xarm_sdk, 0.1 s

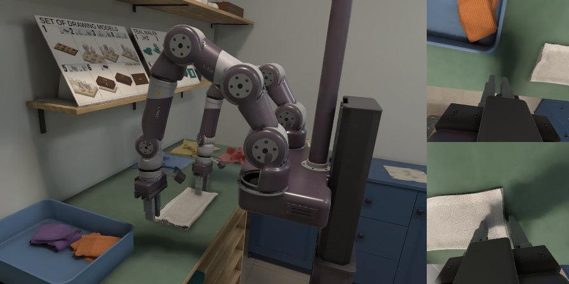R 392 -181 882, 0 11 -99, 0 -99 -11, 48. L 366 232 990, 0 -5 -100, -1 -100 5, 16. Base. Camera -77 902 1463, 35 -89 -29, -92 -38 5
right.set_servo_cartesian([392.3, -181.0, 882.1, -173.5, -0.2, -0.1])
right.set_gripper_position(431)
left.set_servo_cartesian([366.2, 231.6, 989.7, 176.9, 0.2, -0.7])
left.set_gripper_position(142)
base.move(0.0, 0.0, 0.0)

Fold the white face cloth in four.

right.set_servo_cartesian([392.3, -181.2, 875.3, -173.5, -0.4, -0.1])
left.set_servo_cartesian([366.1, 231.6, 989.6, 176.9, 0.2, -0.7])
base.move(0.0, 0.1, 0.0)
